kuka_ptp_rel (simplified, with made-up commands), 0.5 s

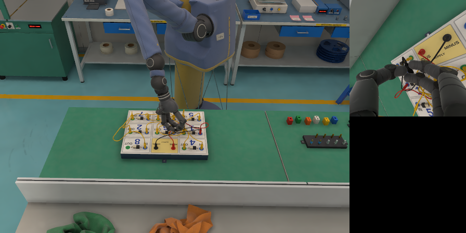R joints 18 134 -54 114 -16 20 -78, 485 -817 164, 48 1 -88, -87 -12 -48, 0, tips 0 -13 158, 15 11 161, -15 2 155. Torso joints 554. Base. Camera 1166 -1551 1194, -50 53 -68, 71 70 2

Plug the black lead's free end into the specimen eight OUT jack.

PTP_REL {A1 1.46, A2 1.33, A3 -12.63, A4 -6.23, A5 10.98, A6 0.29, A7 -31.32}
SET_thumb({thumb_x 0.0, thumb_y 2.3, thumb_z -1.0})
SET_index({index_x 0.0, index_y 0.9, index_z 1.8})
SET_middle({middle_x 0.0, middle_y -3.8, middle_z -2.1})
